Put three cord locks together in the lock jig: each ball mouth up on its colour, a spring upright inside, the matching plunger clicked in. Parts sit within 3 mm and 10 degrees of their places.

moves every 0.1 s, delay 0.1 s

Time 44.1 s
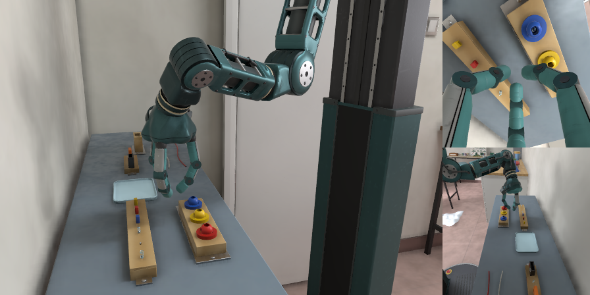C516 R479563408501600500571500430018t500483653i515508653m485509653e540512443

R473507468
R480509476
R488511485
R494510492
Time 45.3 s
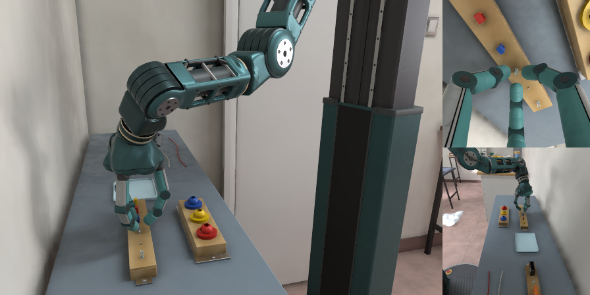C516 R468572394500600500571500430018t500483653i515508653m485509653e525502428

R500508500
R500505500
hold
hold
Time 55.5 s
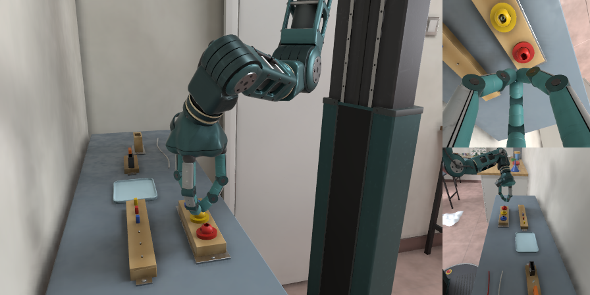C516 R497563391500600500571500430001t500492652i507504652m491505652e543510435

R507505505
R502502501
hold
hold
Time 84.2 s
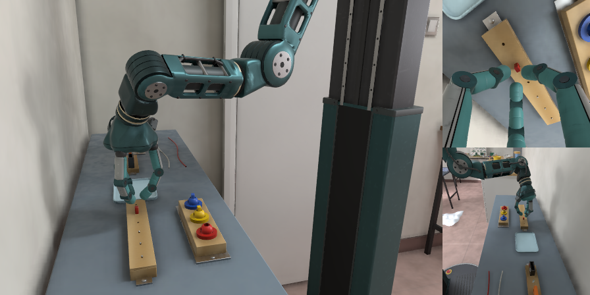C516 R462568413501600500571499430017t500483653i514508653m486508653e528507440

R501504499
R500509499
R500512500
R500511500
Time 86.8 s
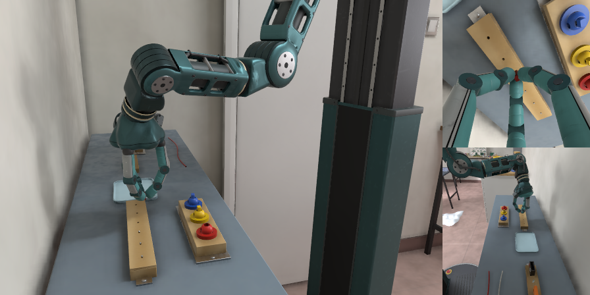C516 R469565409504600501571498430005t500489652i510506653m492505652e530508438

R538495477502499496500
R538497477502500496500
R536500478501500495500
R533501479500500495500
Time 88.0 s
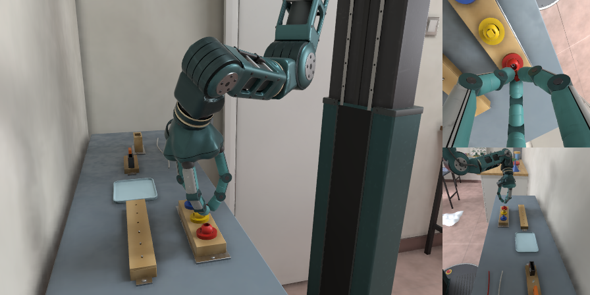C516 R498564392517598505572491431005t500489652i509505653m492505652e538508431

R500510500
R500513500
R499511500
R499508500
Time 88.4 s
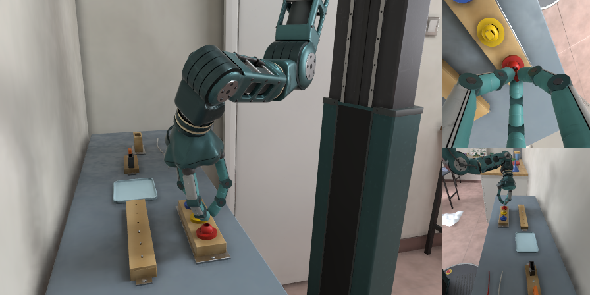C516 R498568392517598505572491431005t500489652i509505653m491505652e538508431

R500505500
R500503499
R499502499
R499502500499500502500
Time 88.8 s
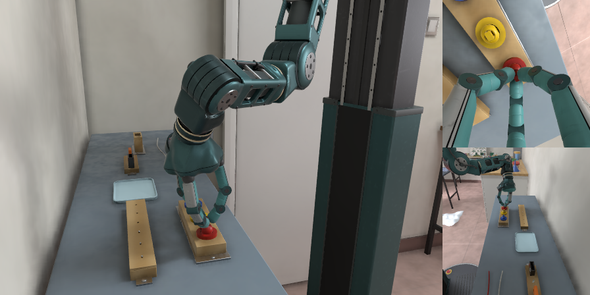C516 R498570391517598505572491431005t500489652i509505653m491505652e537507431

R501502501498500506500
R503501501497500509500
R503500501497500510500
R502500501498500508500
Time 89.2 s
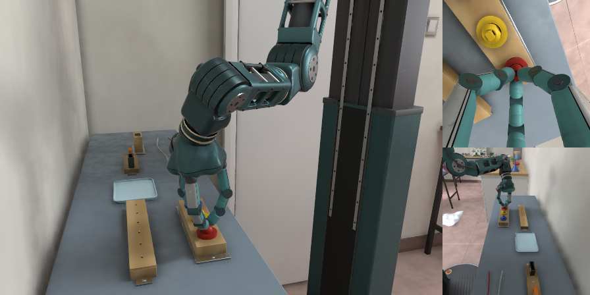C516 R498571391510600503572495431005t500489652i509505653m491505652e540509433

hold
hold
hold
hold
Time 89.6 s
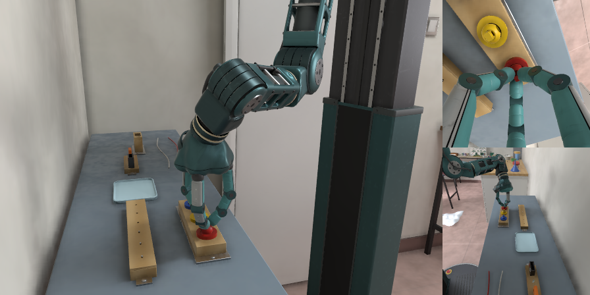C516 R498571392502600501572499431005t500489652i509505653m491505652e543511436

hold
Rt500504498i493495496m505498498
Rt500501499i498498498m502499499
Rt500499500i501500500m499500500
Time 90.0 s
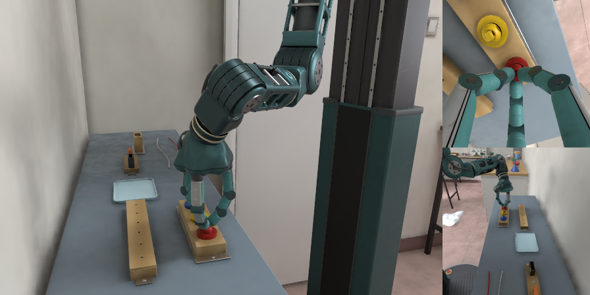C516 R498571392502600501572499431005t500489652i509505653m491505652e543510436

Rt500499500i501501500m499501500
Rt500498500i501501500m498501500
Rt500497500i502501500m498501500
Rt500496500i503502500m497502500
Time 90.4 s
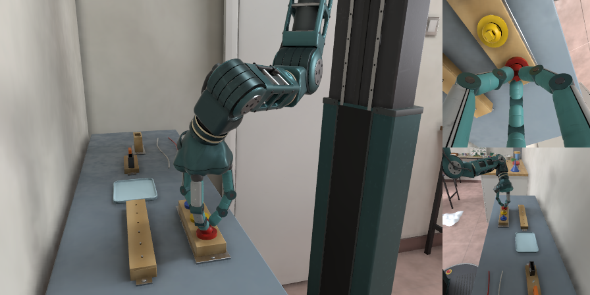C516 R498571392503600501572499431009t500487652i511506653m489506652e543510436

Ri504502500m497502500
hold
Ri501501500m498501500
hold
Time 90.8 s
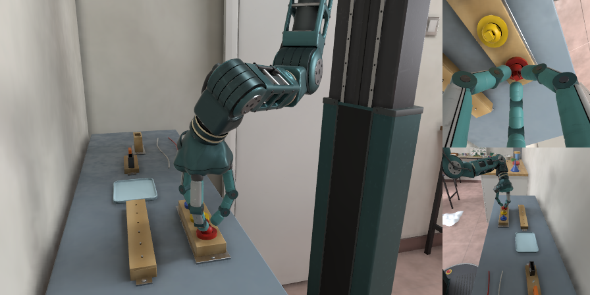C516 R498571392503600501572499431017t500483652i515509653m486508652e543510436

R501497500
R501493500500500501500
R502491499503500504500
R504491497505500506500
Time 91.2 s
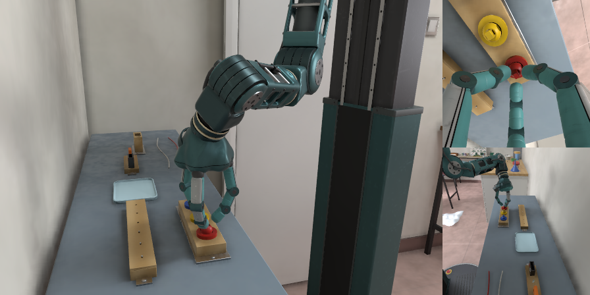C516 R498568392500600502572501431017t500483652i515509653m486508652e544511435

R505492495507500508500
R506494494508501509500
R507495494508501509500
R507495494507500509500
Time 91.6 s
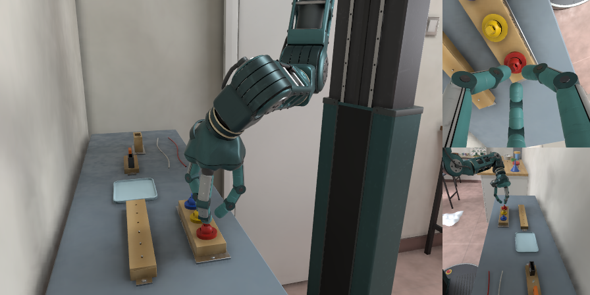C516 R500565390488598513571518431017t500483652i515509653m486508652e546509431

R506497495507500509500
R505500496507501508500
R503501498505501505500
hold
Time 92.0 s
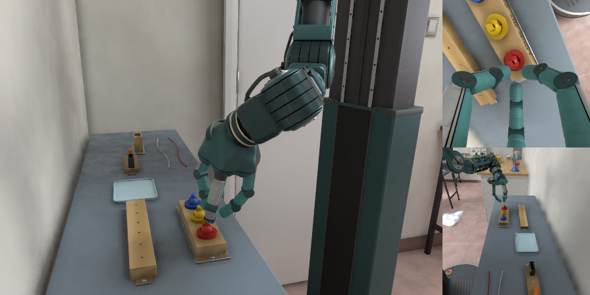C516 R502565388478595522568531433017t500483652i515509653m486508652e547508427

R500500500
hold
R500501500
R500506500
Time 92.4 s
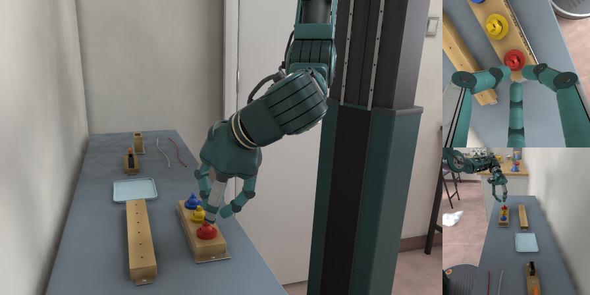C516 R502565388477595523567532433017t500483652i515509653m486508652e547507426

R500511500
R500512499
R500510499
R500509500
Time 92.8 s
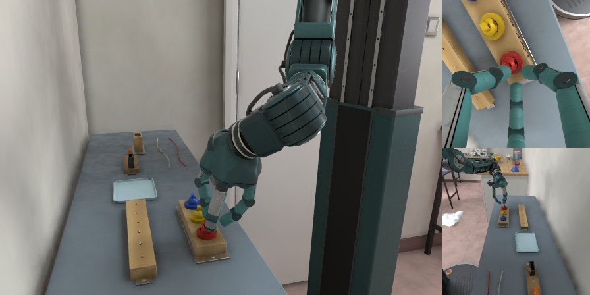C516 R502569388477595523567532433017t500483652i515509653m486508652e547507425

R500508501
R500510501
R500512501
Rt500500501
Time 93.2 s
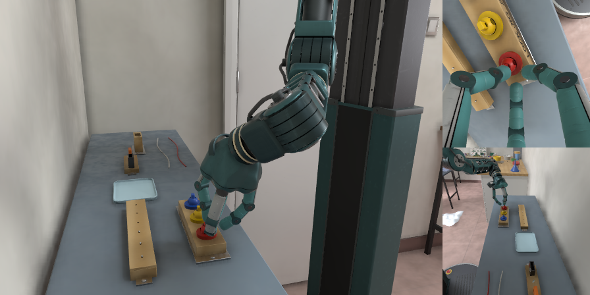C516 R502570388476594523567533433018t500483652i515509653m486508652e547506423

hold
hold
R499506501
R499502501t500501502
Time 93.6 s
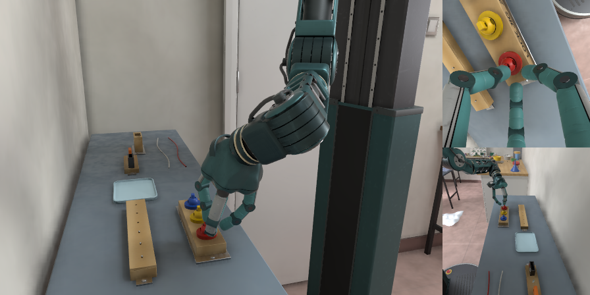C516 R502570388475594523567534433018t500483652i515509653m486508652e547506423

R499499501
R500495501
R500490501
R500486501t500500499
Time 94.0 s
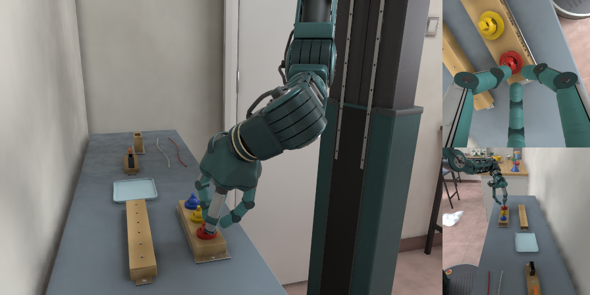C516 R502568388477595523567532433017t500484654i515509653m486508652e547507425

R500485501
R500486501499499500500
R500486500499497500500
R500487500499496500500
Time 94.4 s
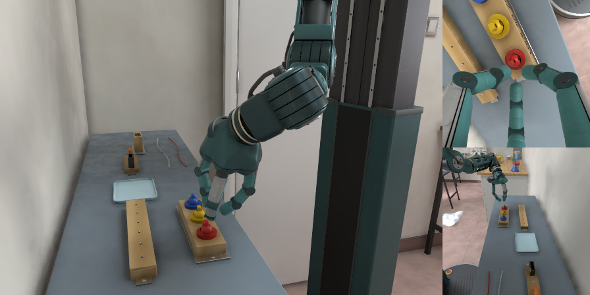C516 R502562388477595521569531434017t500484653i515509653m486508652e548508427

R500492500
R500497500
hold
hold
R500493500499498500500t500497500i502501500m498501500
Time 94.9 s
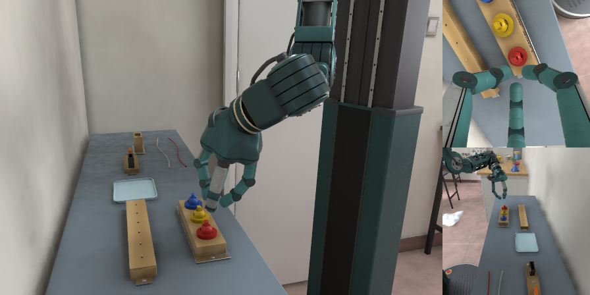C516 R502560388476595520570531436017t500484653i515509653m486508652e548508428

R500484500498495500500t500492500i507504500m493504500
R500476501497493501500t500487500i511506500m488507500
R501472502497492502500t500487500i512507500m488507500
R501475501498494502500t500491500
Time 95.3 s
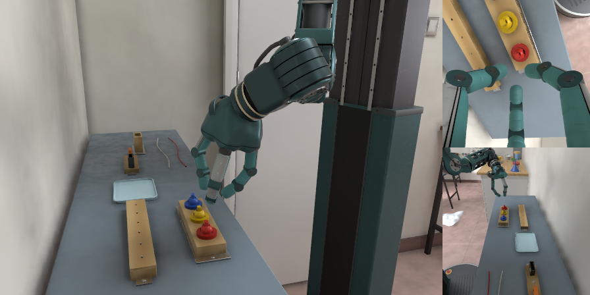C516 R502554388475595516574530439031t500476653i520512653m480512652e549510431

R500483501499496502500
R499492500
hold
R500500500
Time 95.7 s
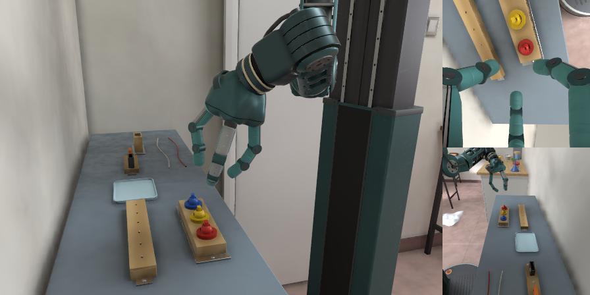C516 R502546388472595512577530444050t500467653i529517653m472516652e550511433

hold
hold
hold
hold
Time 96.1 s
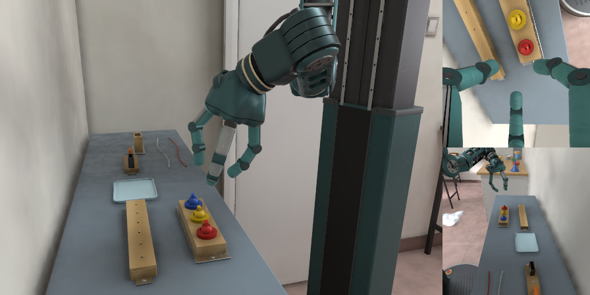C516 R502546388472595512577530444050t500467653i529517653m472516652e550511433

hold
hold
hold
hold
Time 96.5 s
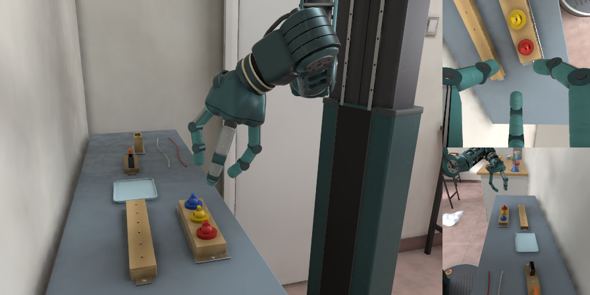C516 R502546388472595512577530444050t500467653i529517653m472516652e550511433

done
